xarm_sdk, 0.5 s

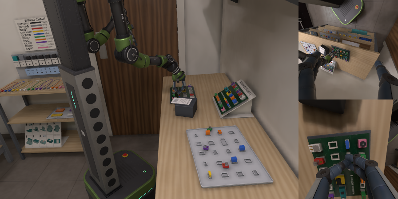R 462 -244 55, 0 -1 -100, -70 71 -1, 0, tips 0 -1 142, 12 1 144, -12 1 144. L 441 190 360, 0 -48 -88, 68 64 -36, 126, tips 0 75 145, 12 -74 147, -12 -74 147. Base. Camera -517 -1174 679, 54 71 -44, 76 -64 -10
right.set_servo_cartesian([461.6, -244.2, 55.3, -179.5, -0.1, -135.5])
right.set_gripper_position(0)
right.move_thumb(0.0, -1.2, 142.4)
right.move_index(11.5, 0.9, 144.4)
right.move_middle(-11.5, 0.7, 144.1)
left.set_servo_cartesian([441.4, 190.3, 360.0, -157.9, 18.8, 141.0])
left.set_gripper_position(850)
left.move_thumb(0.0, 75.2, 145.4)
left.move_index(11.5, -74.1, 146.5)
left.move_middle(-11.5, -74.1, 146.5)
base.move(0.0, 0.0, 0.0)

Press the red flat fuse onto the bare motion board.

right.set_servo_cartesian([458.8, -242.4, 45.0, -179.7, -0.1, -135.6])
right.set_gripper_position(1)
right.move_thumb(0.0, 17.6, 130.5)
right.move_index(11.5, -14.8, 135.8)
right.move_middle(-11.5, -14.6, 135.7)
left.set_servo_cartesian([440.9, 190.4, 360.0, -158.0, 18.8, 141.0])
base.move(-0.2, 0.0, 0.0)
